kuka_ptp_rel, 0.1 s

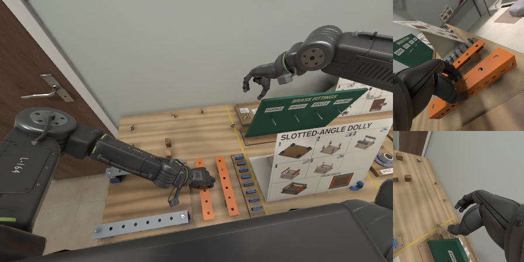R joints 124 73 -120 118 90 -51 15, 491 -263 310, 0 0 -100, 86 50 0, 40, tips 12 13 104, 20 66 106, 5 66 105, -8 34 55, -18 32 50. L joints 79 20 -128 119 17 -24 53, 280 -63 52, 0 -12 -99, -1 99 -12, 31, tips 13 -17 104, 20 -60 105, 6 -60 105, -8 -35 48, -18 -35 43. Torso joints 784. Base. Head -9 54. Camera 126 -13 644, 57 -9 -81, -15 -99 0

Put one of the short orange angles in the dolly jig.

R: GRIP(40.6)
L: PTP_REL {A1 0.26, A2 0.10, A3 -0.06, A4 0.09, A5 0.16, A6 0.14, A7 -0.02}
L: GRIP(15.8)
L: SET_ring({ring_x -1.0, ring_y -0.9, ring_z -0.9})
